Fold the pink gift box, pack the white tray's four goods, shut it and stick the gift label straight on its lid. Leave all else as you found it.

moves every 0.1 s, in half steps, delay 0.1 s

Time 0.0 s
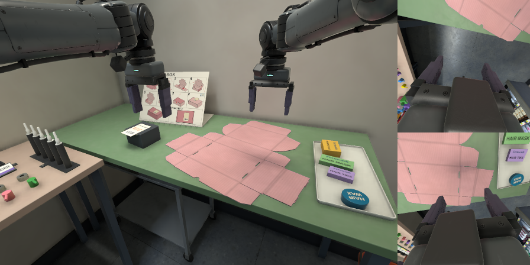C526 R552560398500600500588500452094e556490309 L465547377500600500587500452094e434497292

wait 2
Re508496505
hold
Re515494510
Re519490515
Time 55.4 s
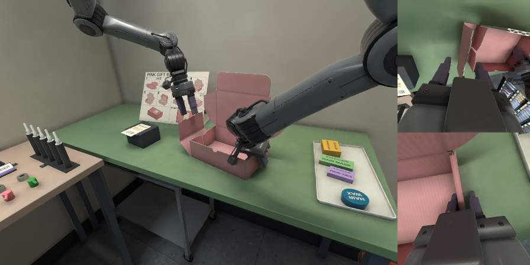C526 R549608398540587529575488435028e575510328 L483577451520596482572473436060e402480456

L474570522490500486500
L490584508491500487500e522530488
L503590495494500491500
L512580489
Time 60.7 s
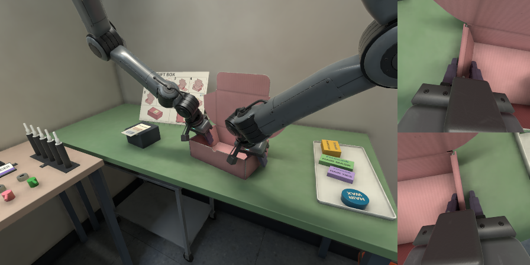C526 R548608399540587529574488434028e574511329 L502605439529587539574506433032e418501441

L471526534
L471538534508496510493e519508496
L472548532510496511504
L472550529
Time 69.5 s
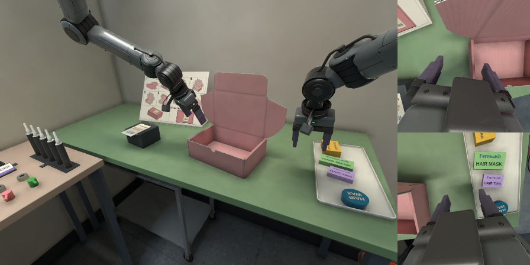C526 R584587388516596524589497455070e596489303 L491580445535589528558503418094e395486449

R579528562496496502500 L470490509489522498500
R579526565496496502500 L469490511489522498500
R578528564498496503500 L471490512489522498500
R578528564498496503500 L471490512489522498500
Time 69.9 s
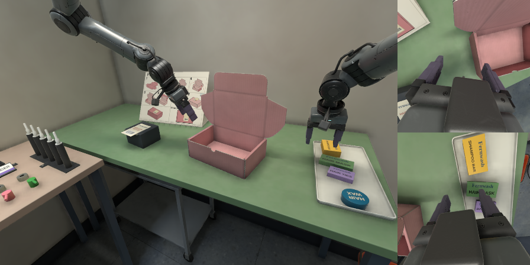C526 R602594402512597522591498458070e595494317 L484578448540591514543495410094e388478450

R579528562496496502500 L469490511489520498500
R565522554496498502500 L474492512491518499500
R535512527 L487496506
L498500499498502499500
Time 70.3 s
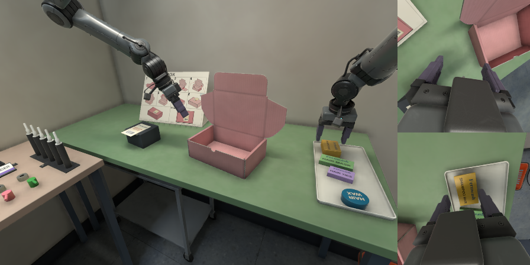C526 R619599416509598520592500460070e594496337 L477575450542591501528488405094e384472451

hold
hold
hold
hold
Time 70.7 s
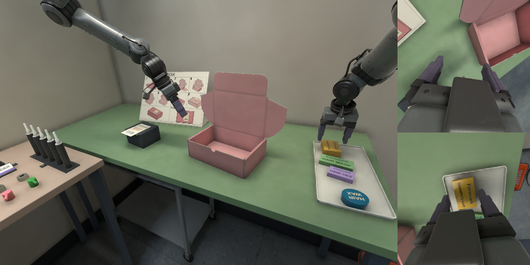C526 R620600416509598520592500460070e594496338 L477575450543590500527487405094e383471451

R502500501 L503502499
R502500504 L504502500
hold
hold
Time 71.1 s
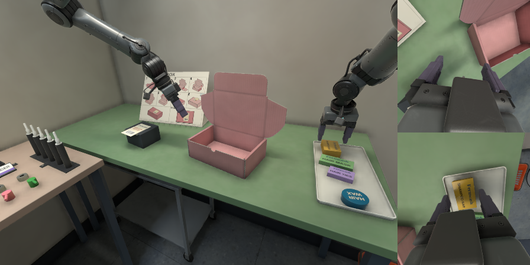C526 R620600417509598520592500460070e594496339 L478576450543590500528487405094e384472451

hold
R500532500499500502500
R501560498
R497550501499498502500
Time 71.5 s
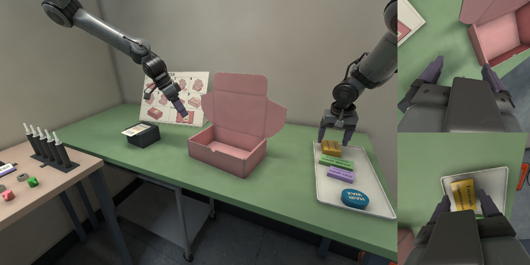C526 R621605416508598519592500460070e593497341 L478576450543590500528487405094e384472451

R498528499
R503512499
hold
hold
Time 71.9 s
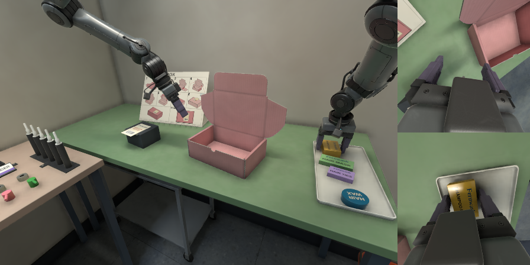C526 R620610416508598519592500461070e590498347 L478576450543590500528487405094e384472451

R500498500500500500497
hold
R500500500
hold
R499500502500500500497
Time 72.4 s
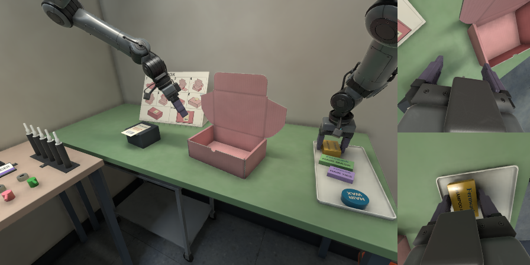C526 R620610416508598519592500461067e590498347 L478576450543590500528487405094e384472451

hold
R500500500500500500497
hold
R500500500500500500497
